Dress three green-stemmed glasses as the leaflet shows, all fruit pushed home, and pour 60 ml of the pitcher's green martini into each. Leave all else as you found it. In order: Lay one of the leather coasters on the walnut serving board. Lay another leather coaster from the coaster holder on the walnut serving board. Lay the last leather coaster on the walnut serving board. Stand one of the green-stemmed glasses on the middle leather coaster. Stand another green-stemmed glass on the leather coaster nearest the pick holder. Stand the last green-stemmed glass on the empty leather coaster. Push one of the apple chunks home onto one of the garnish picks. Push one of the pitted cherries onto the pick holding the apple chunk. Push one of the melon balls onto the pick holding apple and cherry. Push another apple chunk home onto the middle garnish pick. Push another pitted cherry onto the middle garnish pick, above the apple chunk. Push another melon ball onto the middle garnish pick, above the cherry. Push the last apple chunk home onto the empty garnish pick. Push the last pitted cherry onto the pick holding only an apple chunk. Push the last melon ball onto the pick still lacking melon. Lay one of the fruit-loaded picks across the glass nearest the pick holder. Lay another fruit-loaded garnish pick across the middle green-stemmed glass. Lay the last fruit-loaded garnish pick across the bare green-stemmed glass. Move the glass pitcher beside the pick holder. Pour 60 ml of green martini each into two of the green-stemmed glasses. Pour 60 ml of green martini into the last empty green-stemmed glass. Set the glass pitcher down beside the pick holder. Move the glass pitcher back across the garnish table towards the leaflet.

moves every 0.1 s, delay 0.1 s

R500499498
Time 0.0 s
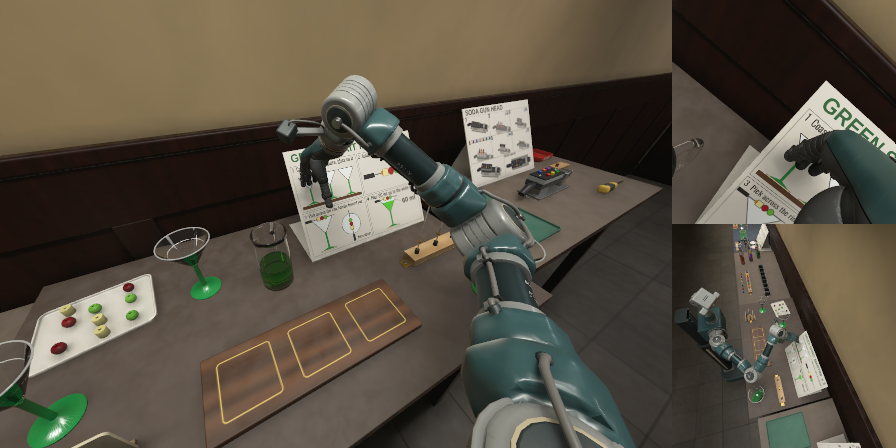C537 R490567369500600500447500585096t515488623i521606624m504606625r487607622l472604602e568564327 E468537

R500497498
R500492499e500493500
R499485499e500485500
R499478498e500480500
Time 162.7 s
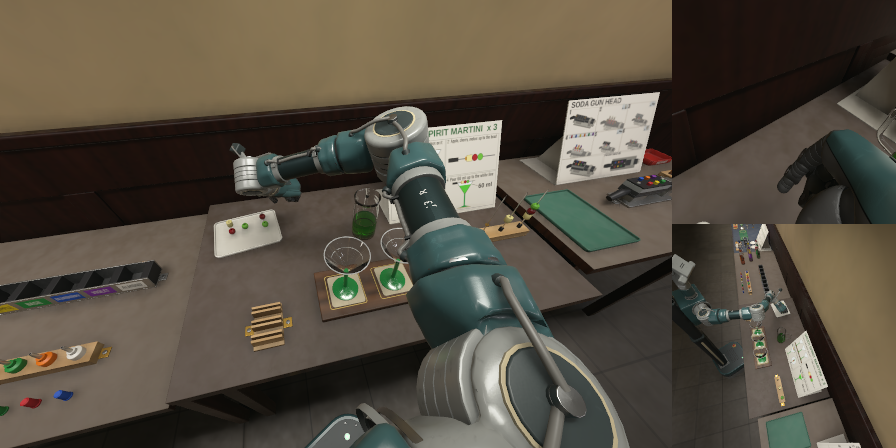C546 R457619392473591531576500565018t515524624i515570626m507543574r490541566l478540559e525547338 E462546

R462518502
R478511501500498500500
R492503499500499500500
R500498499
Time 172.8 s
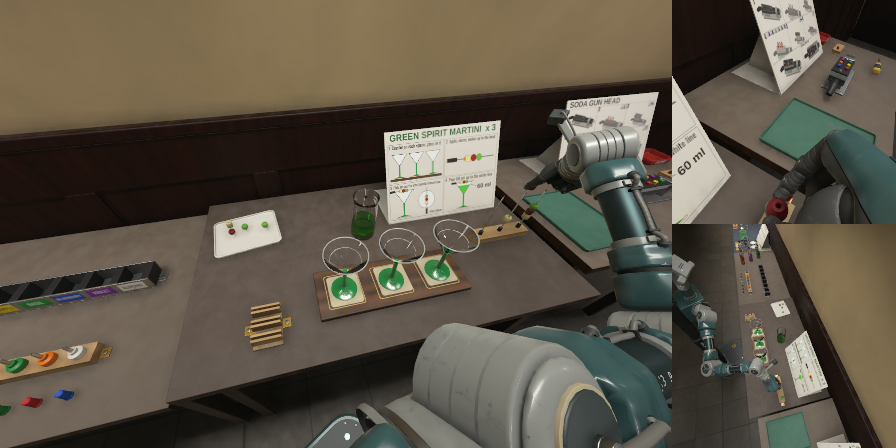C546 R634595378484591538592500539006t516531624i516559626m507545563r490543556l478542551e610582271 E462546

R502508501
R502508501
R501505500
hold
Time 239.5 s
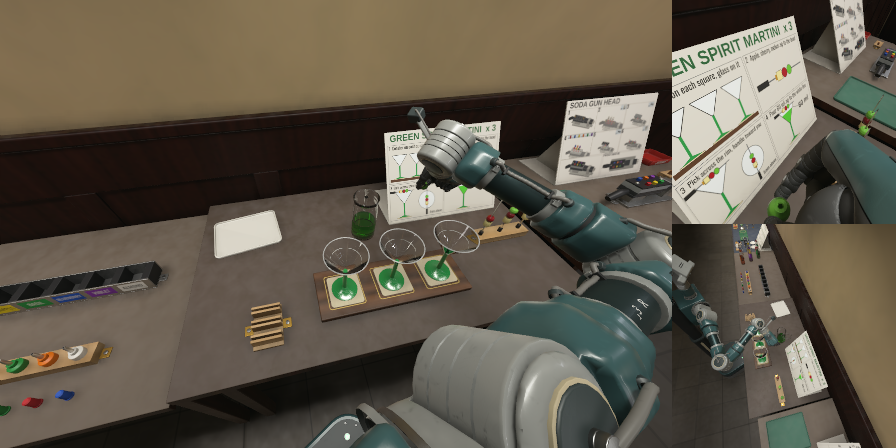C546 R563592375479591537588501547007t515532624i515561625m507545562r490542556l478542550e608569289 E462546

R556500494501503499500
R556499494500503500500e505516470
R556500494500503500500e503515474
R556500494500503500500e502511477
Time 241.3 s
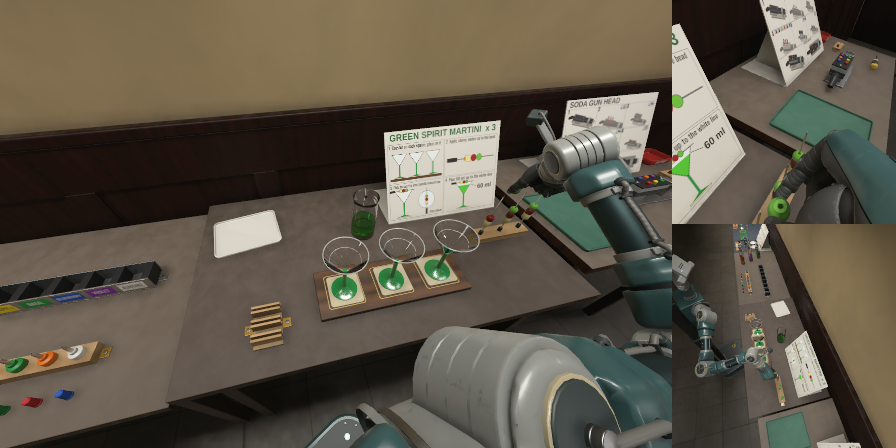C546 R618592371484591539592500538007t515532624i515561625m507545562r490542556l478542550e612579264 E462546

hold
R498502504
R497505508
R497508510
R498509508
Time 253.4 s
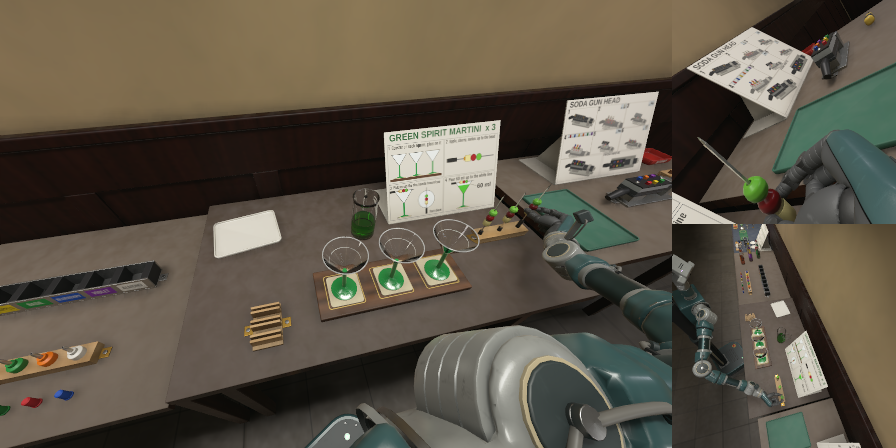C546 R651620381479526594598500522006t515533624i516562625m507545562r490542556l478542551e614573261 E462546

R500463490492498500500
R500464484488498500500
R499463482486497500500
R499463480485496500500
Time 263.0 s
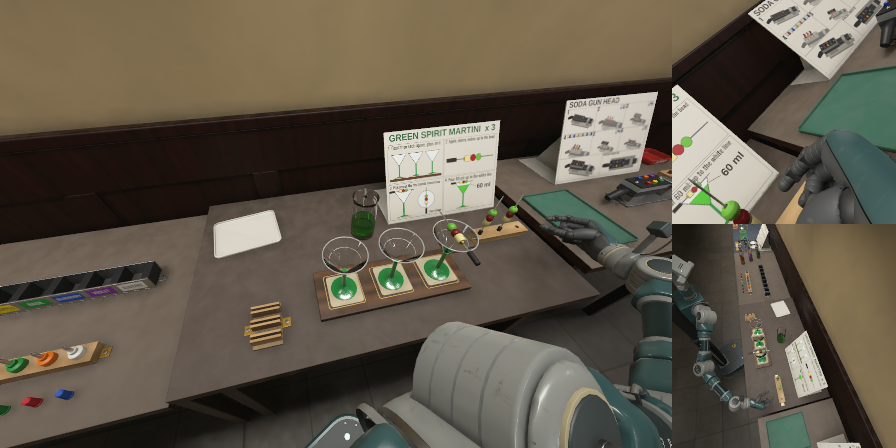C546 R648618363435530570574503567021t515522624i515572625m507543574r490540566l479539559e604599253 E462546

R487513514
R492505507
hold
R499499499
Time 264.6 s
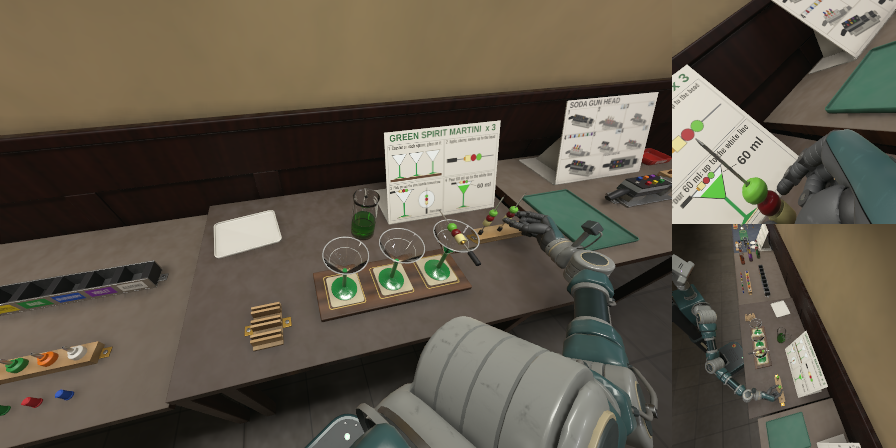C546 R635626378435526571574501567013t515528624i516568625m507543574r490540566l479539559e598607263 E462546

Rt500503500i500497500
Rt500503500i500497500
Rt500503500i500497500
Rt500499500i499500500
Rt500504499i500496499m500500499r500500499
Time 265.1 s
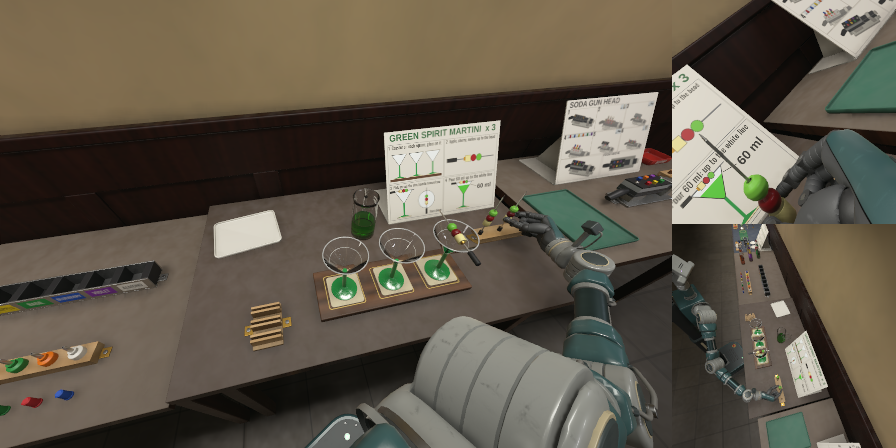C546 R635626378435526571574501567008t515531624i516564625m507543574r490540566l479539559e598607263 E462546

R498499500t500508498i501492498m500500497r500500497l500500498
Rt501511497i502490497
Rm500500497r500500497l501500497
Rt501511497i501490497m500500497r500500497
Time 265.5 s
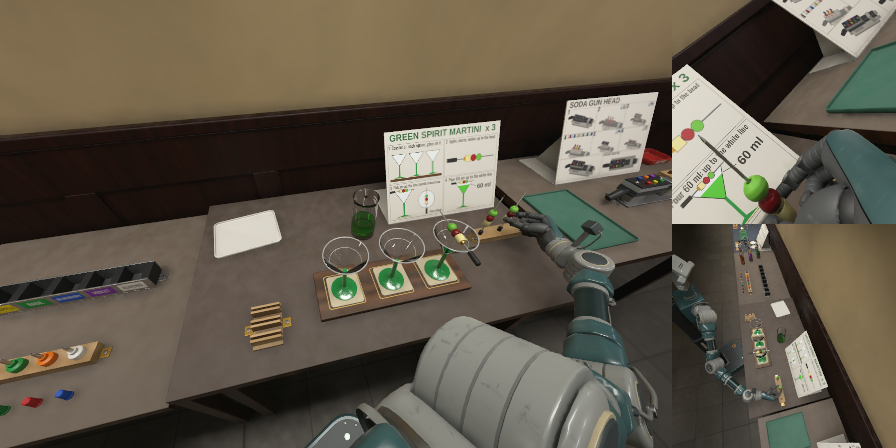C546 R635626378435526571574501567006t515532624i516562625m507543572r491540564l479539558e598607263 E462546

Rm500500497l501501497
R498497499m500500497r500500497
R498486499m500500497r500500497l500500498
R499473499m500500497l500500498e511486494
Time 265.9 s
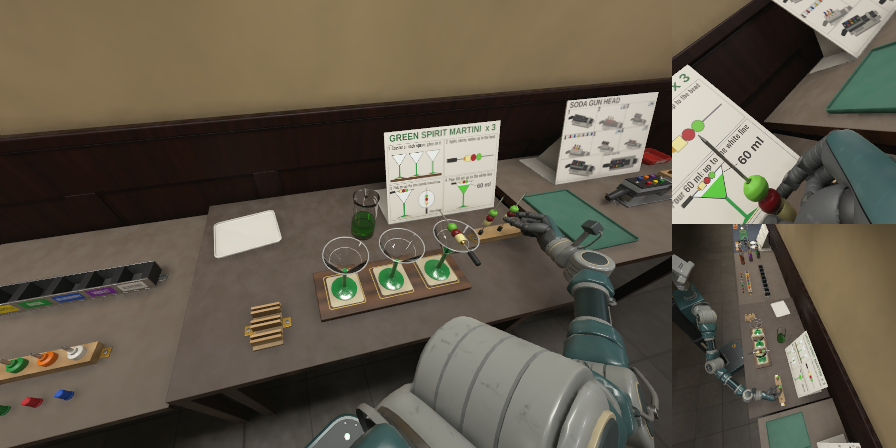C546 R635625378435526571574501568006t515532624i515562625m507543568r491540560l479540554e598607262 E462546

R499462499498500499500m500500497r499501498l500500498
R498455499495501498500
R496446499490501496500m500501498r499501498l500501499e526456486
R493440499485502494500e527446488
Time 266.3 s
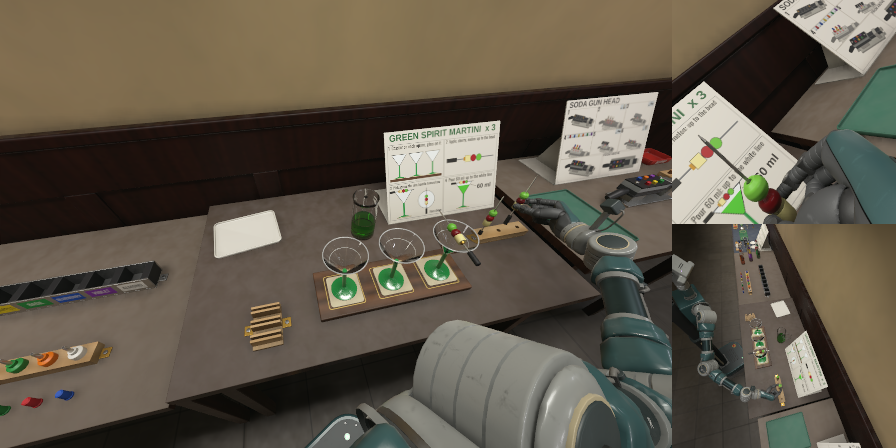C546 R635610378436531570574503567006t515532624i515562625m507544565r490540558l479540552e604598257 E462546

R490439498483503493500e525437491
R486444497483503493500m500501499r500502499l500501499
R480453494483503494500
R472462491483503494500
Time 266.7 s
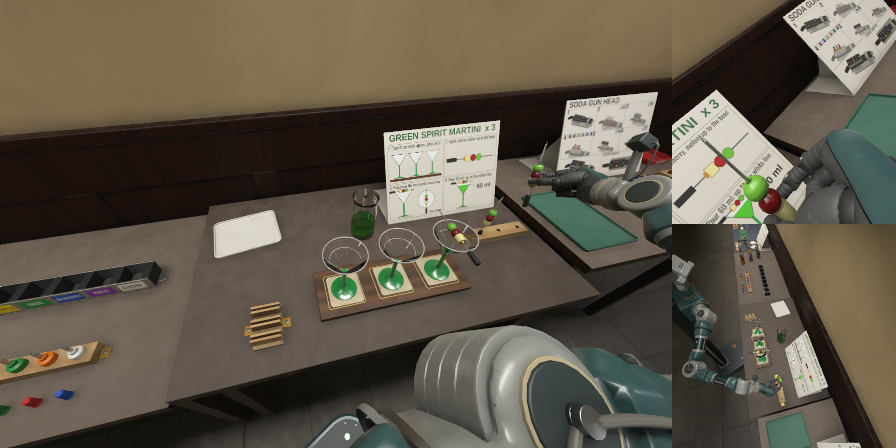C546 R631587376442553563577510563006t515532624i515562625m507545563r490542556l478541551e615573251 E462546

R465471487483503493500
R460477484483503493500
R455484481483502494500
R451489480483502494500e497468505
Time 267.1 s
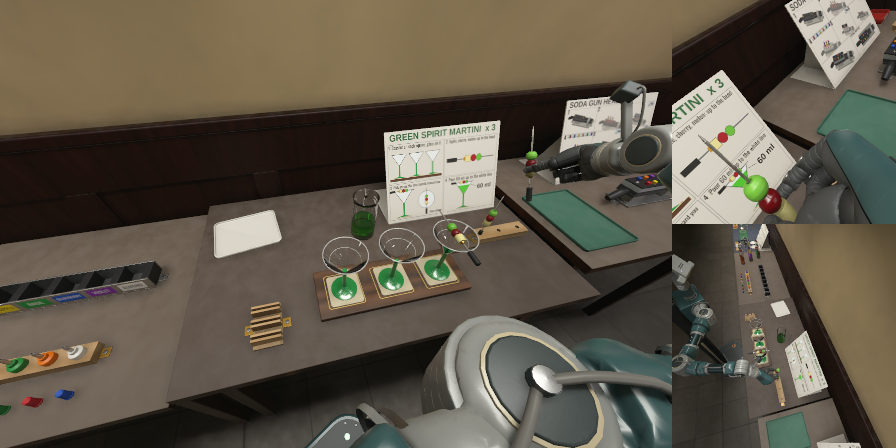C546 R618577370451572550582517555006t515532624i515562625m507545563r490542556l478541551e617550249 E462546

R447494479483503494500e497473507
R445497478482503494500
R444501477482502494500
R444504477482502494500
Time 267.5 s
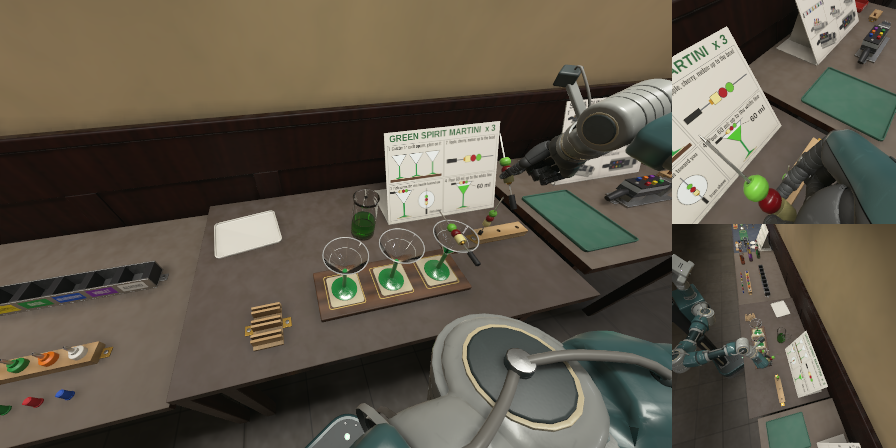C546 R597575360461586533586521547006t515532624i515562625m507545563r490542556l478541551e615537250 E462546

R444507478482502494500
R445509478482502494500
R445512478482502494500e490486543
R446515478482503495500
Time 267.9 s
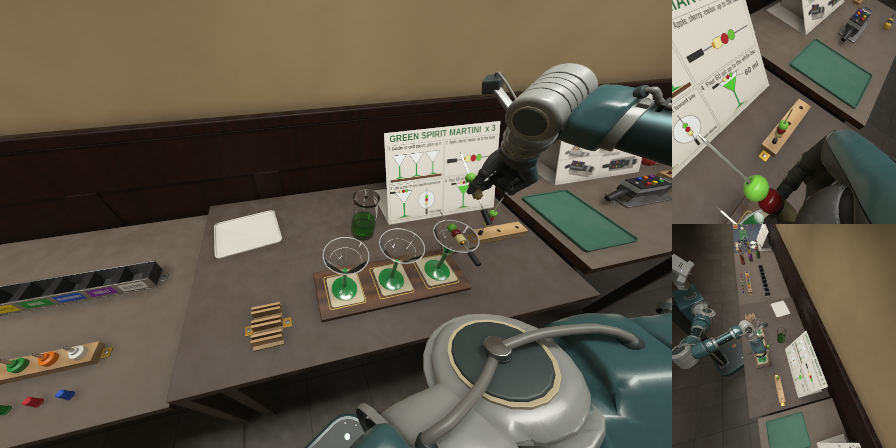C546 R576579350471595512589523539006t515532624i515562625m507545563r490542556l478541551e613528262 E462546

R446519478482503495500
R447522479482503495500e483508561
R447525479481502494500e478512565
R450524480482502495500e476528564
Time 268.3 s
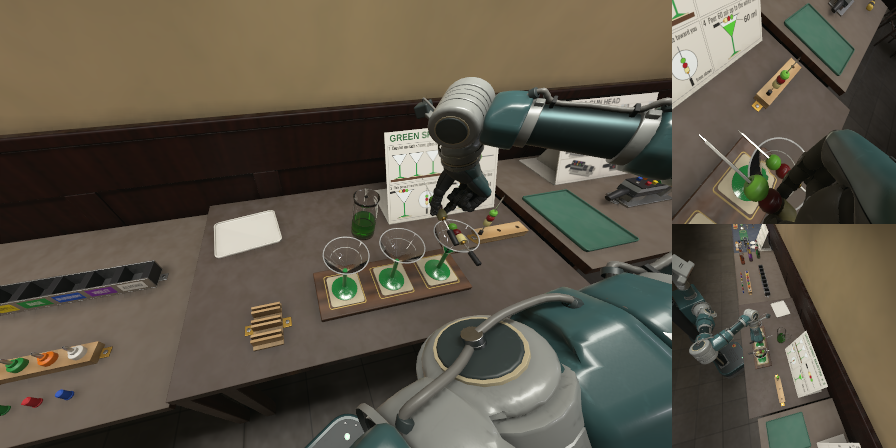C546 R556586341480597490593522529006t515532624i515562625m507545563r490542556l478541551e607527283 E462546

R463519485486502496500e481534549
R477512490491502498500e487527530
R484507491494501499500e490513518
R485506491495500499500e489504515
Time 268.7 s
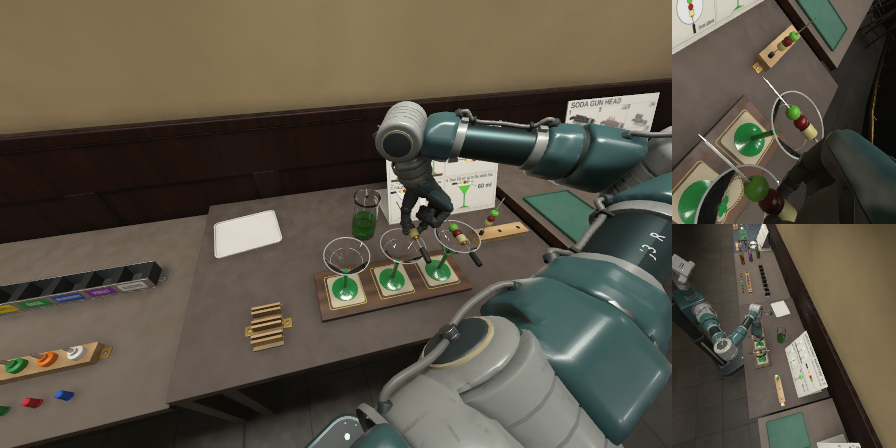C546 R543593334485595474595521523006t515532624i515562625m507545563r490542556l478541551e600538303 E462546

R489505494496500499500e492500510
R494502498
hold
hold
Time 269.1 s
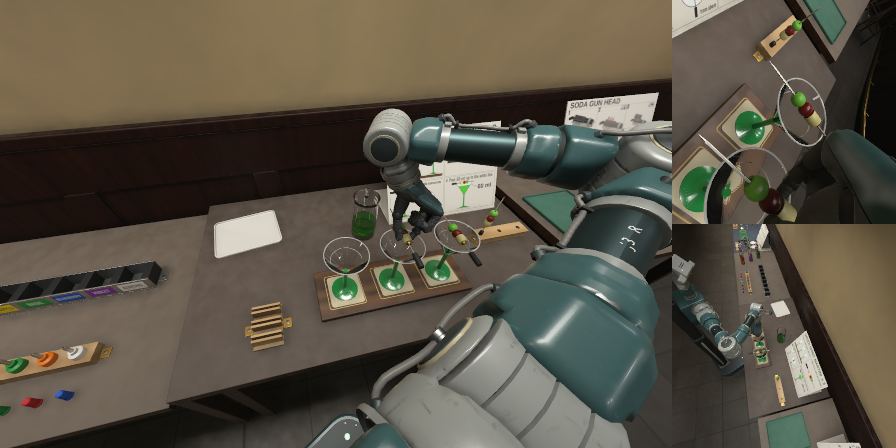C546 R540595333486594470595521521006t515532624i515562625m507545563r490542556l478541551e596539308 E462546

R501506498e500492497
R502513497e500485495
R502514497e501486495
R501511498e499488497
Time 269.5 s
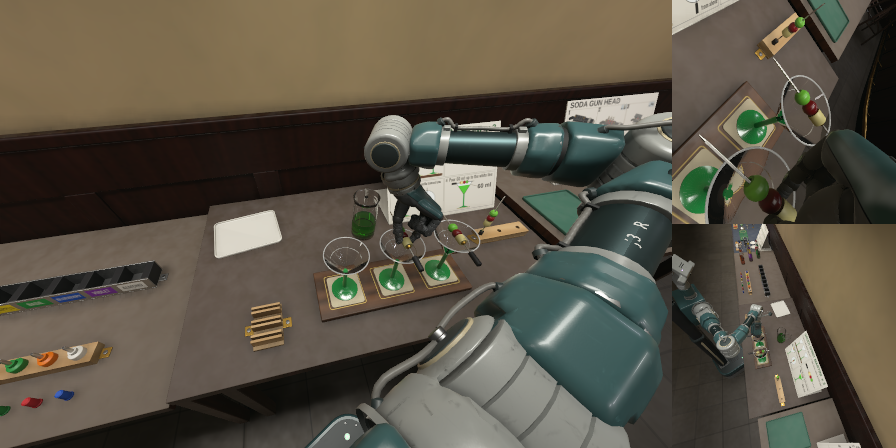C546 R540598332486594470595521521006t515532624i515562625m507545563r490542556l478541551e596536307 E462546

R500509499e498490499
R500507499e498491499
Re499495499
R499501499
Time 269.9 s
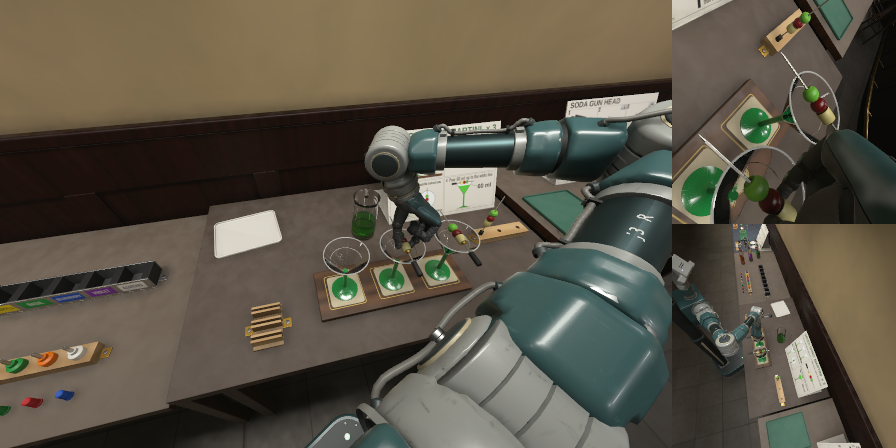C546 R541602332486594470595521521006t515532624i515562625m507545563r490542556l478541551e595532307 E462546

hold
hold
hold
Rt500507498i501495499
Rt500501500i500499500e498492499
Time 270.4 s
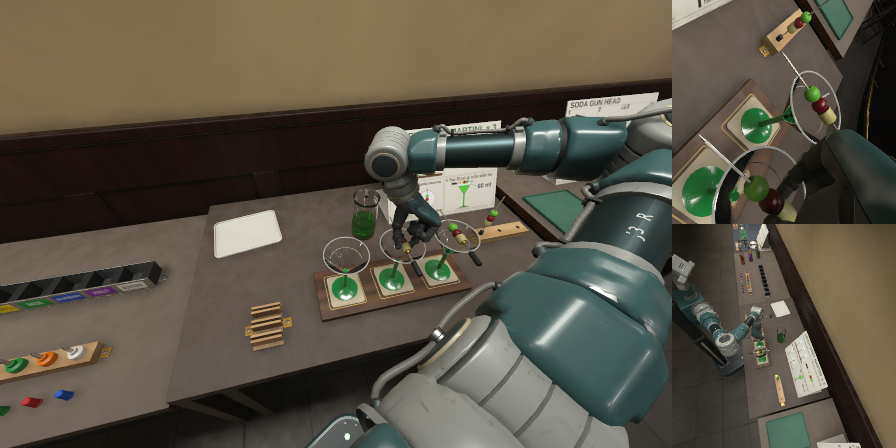C546 R541602332486594470595521521006t515532624i515562625m507545563r490542556l478541551e595532307 E462546

Rt500499500i500501500
Rt500498500i500501500
Rt500498500i500502500
Rt500498500i500502500
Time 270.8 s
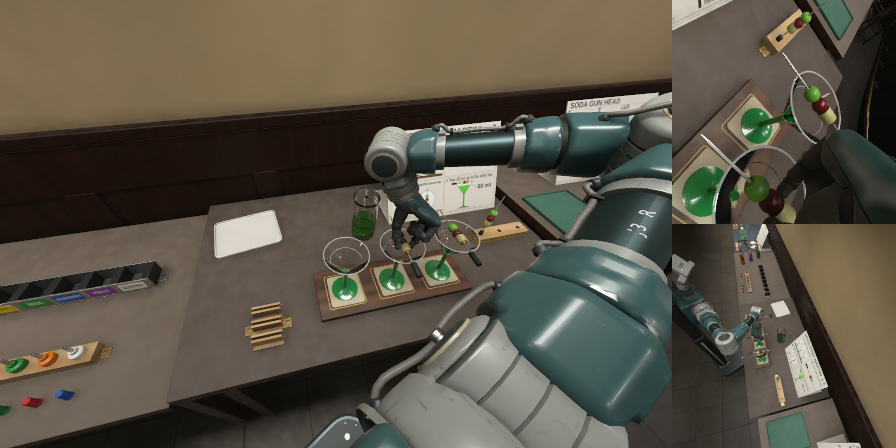C546 R541602332486594470595521522009t515530624i515564625m507545563r490542556l478541551e595530307 E462546

Rt500494500i500505500m500499503r500499502l500499501
Rt500494500m500498507r500499504l500499503
Rt500495500m499498507r500499503l501497504
Ri500502500m499499507r500499506l501499505
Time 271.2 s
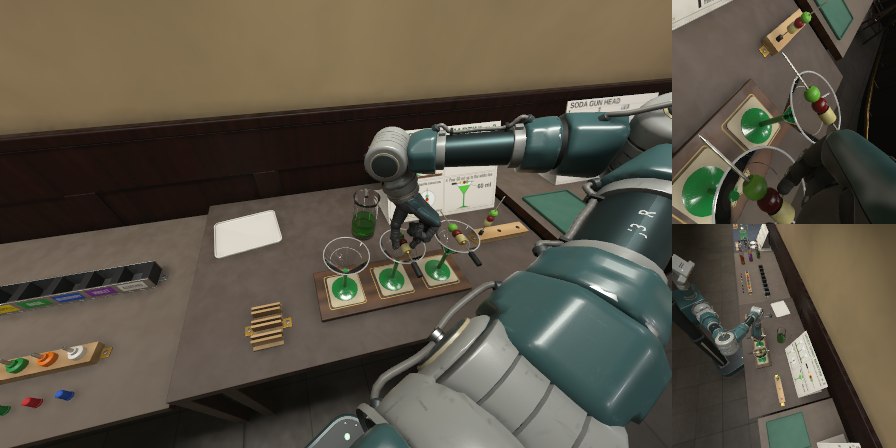C546 R541602332486594470595521521016t515525624i515569625m507544568r490541559l478540553e595530307 E462546

Rm500500502
Rm500500502r500499504l500500503
Rm500500502r500500502
Rr500500502l500500502
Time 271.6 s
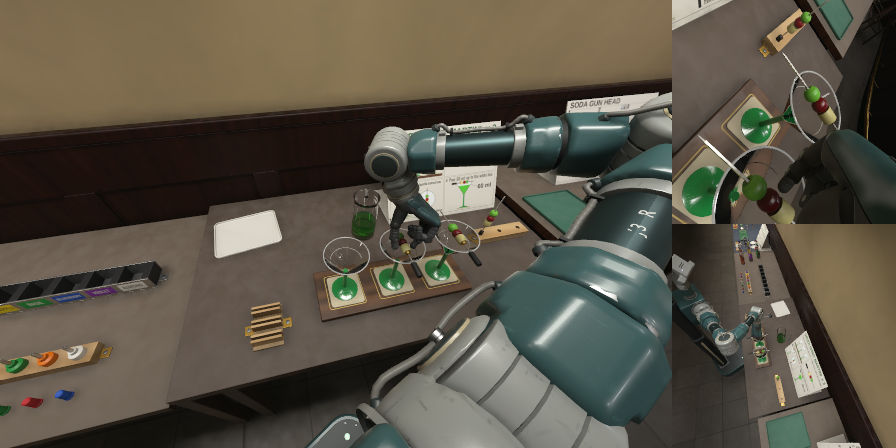C546 R541602332486594470595521521018t515524624i515570625m506543572r490540564l479539558e595530307 E462546

Rm500501502
hold
hold
R500499498
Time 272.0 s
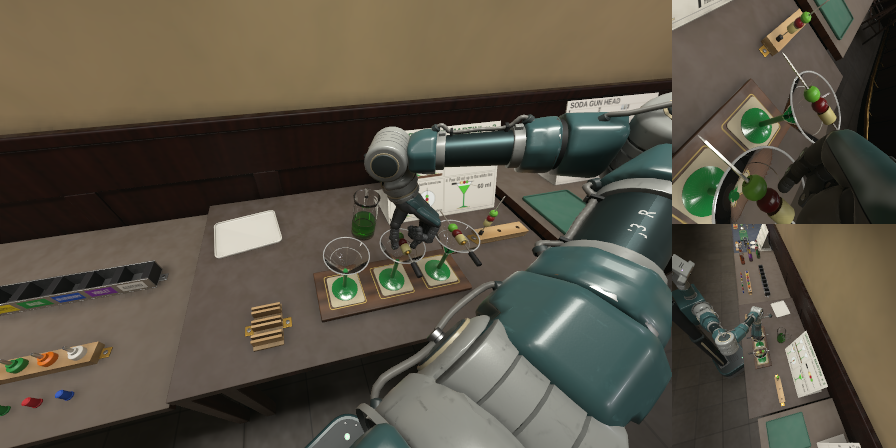C546 R541602332486594470595521521019t515523624i515570625m506543574r490540566l478539559e595530307 E462546

hold
hold
hold
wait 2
R499487498e495477494
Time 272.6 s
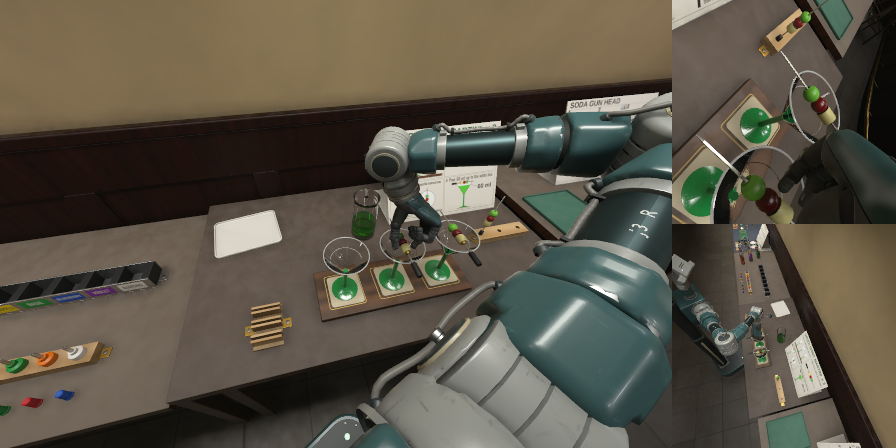C546 R541602332486594470595521521019t515523624i515570625m506544574r490540566l478539559e595530306 E462546

R500475498t500498500i500502500e492460487
R505467500503500501500e497462479
R513470502505499503500e508474470
R528478506509497505500e517478455
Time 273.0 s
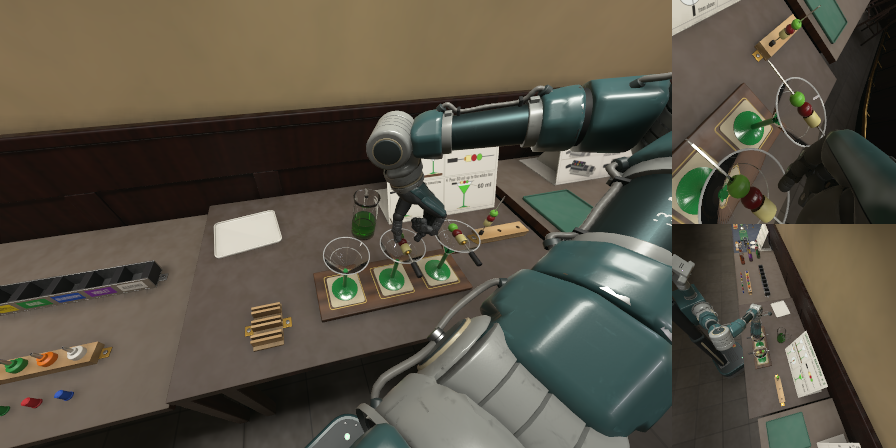C546 R542594332486595471595521522021t515522624i515572625m506544574r490540566l478539559e593518302 E462546

R542487510513495507500e522481441
R549491511516495508500
R551493512516495509500
R550494512516495508500
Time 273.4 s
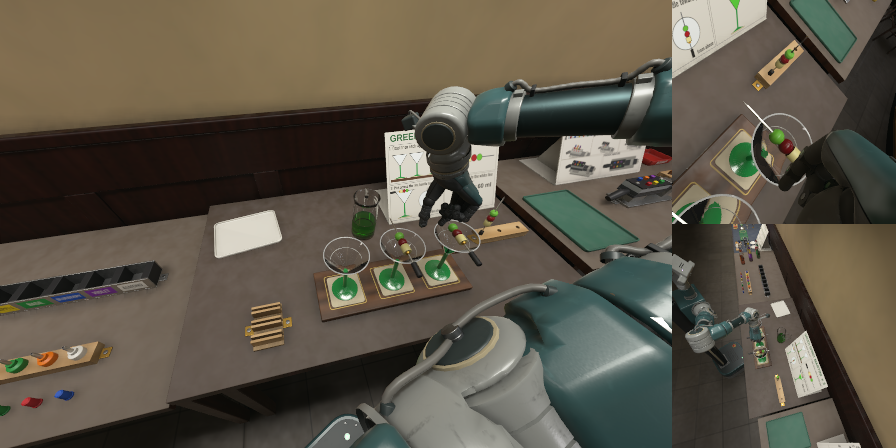C546 R556588337477596486592526531022t515522624i515572625m506544574r490540566l478539559e601510280 E462546

R550494513517495508500
R550493513517495508500
R551494513517495508500
R551494513517495508500
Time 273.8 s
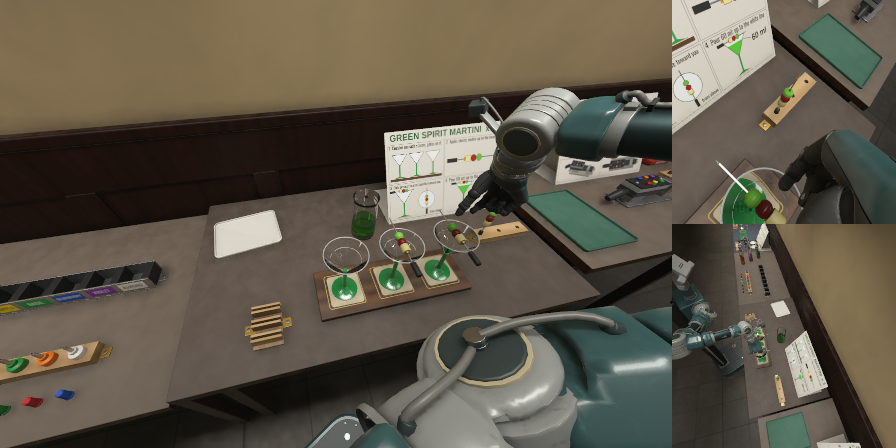C546 R576585344465594505585529543022t515522624i515572625m506544574r490540566l478539559e607513256 E462546

R550495513517495508500
R549496514517495508500
R547498513516496508500
R545502513516496508500
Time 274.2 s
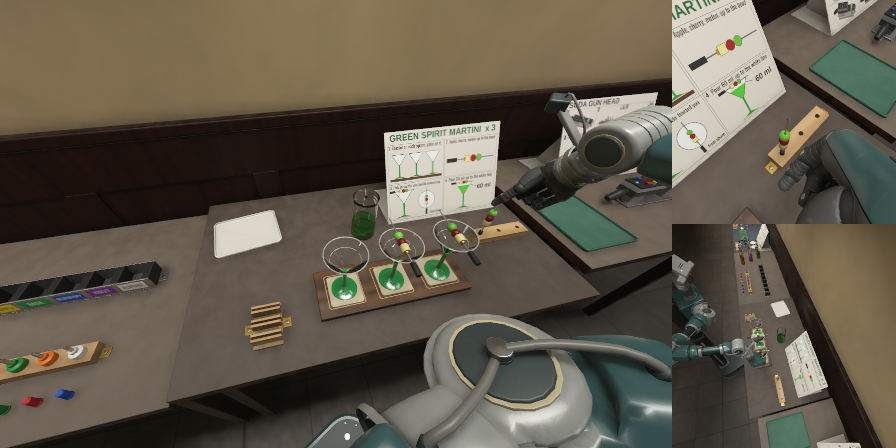C546 R597583350452585523578528557022t515522624i515572625m506544574r490540566l478539559e611525242 E462546

R543506512517495508500
R540511511517495508500
R537515510516495508500
R533522510516495508500
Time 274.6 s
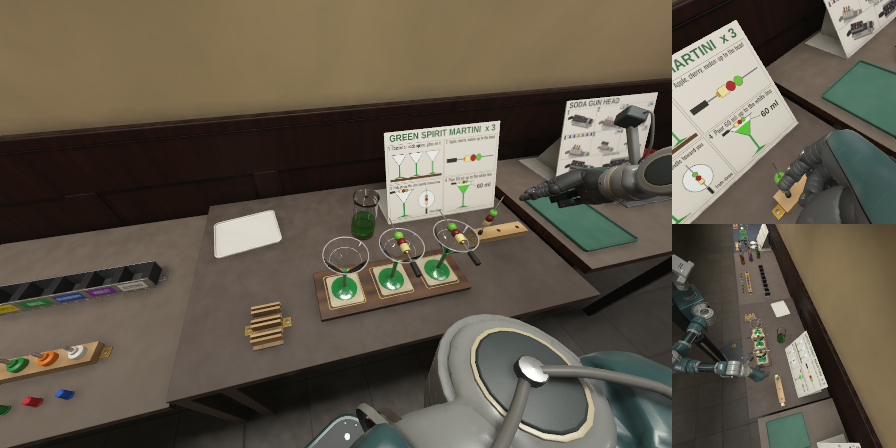C546 R614585356440571538570523568022t515522624i515572625m506544574r490540566l478539559e615545237 E462546

R530528509516495508500
R525536507516495508500
R522542506516495508500
R519547505516496509500
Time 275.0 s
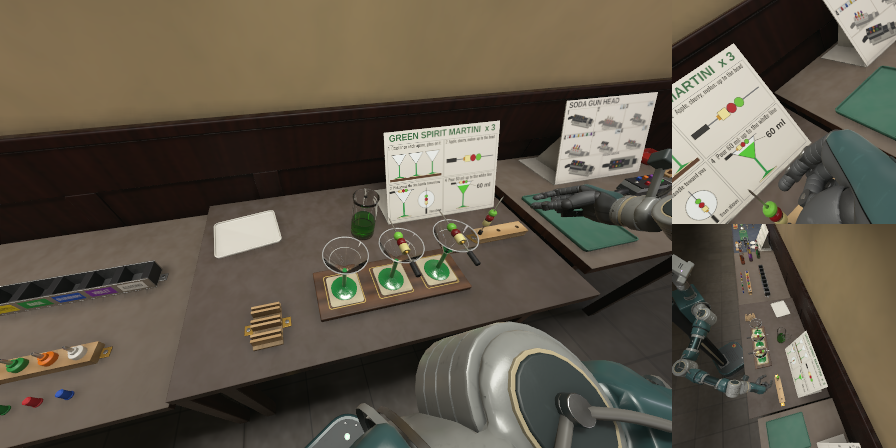C546 R627596360429553547562515577022t515522624i515572625m506544574r490540566l478539559e614572241 E462546

R516549506516496509500
R511549507515496507500
R504544509513496506500
R492532511508497503500
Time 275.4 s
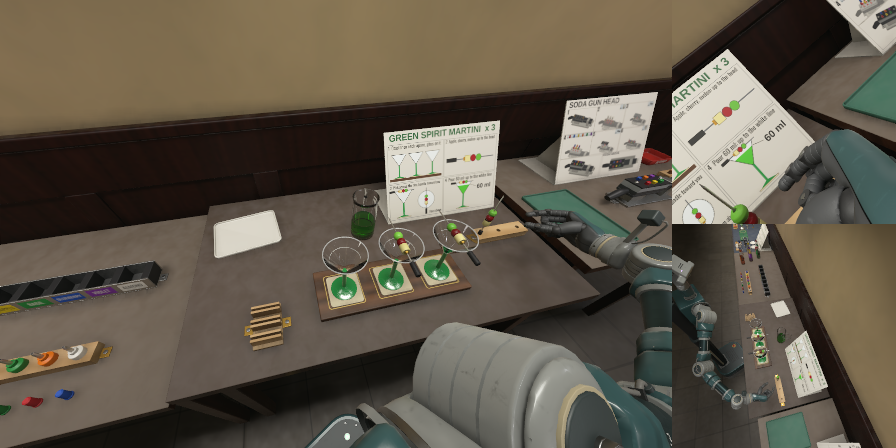C546 R634615362421532552556505583022t515522624i515572625m506544574r490540566l478539559e606596254 E462546

R483520512503499501500
R485509508
hold
hold
